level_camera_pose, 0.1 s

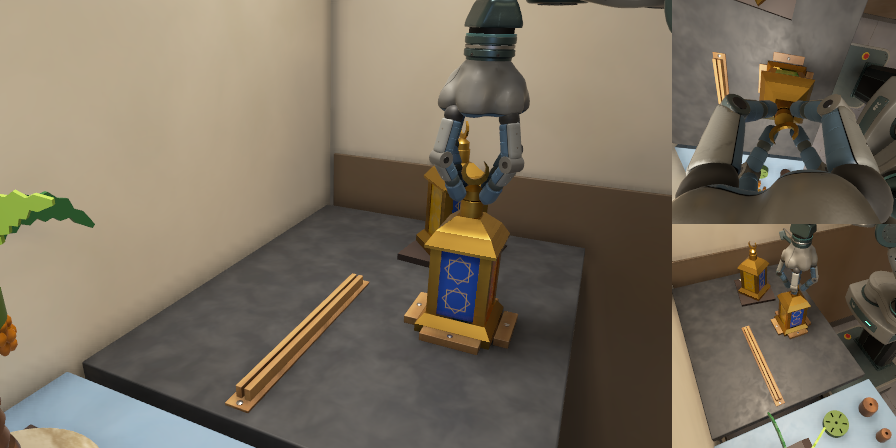R 183 206 671, -1 100 -1, 46 0 -89, 32, tips 0 -26 158, 25 0 158, 0 26 158, -25 0 158. Base. Camera 414, 0 36 93, 100 -1 0
R546552418499600499546500411032t500500500i500500500m500500500r500500500 B500500500

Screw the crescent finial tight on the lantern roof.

Rm500499500r501500500
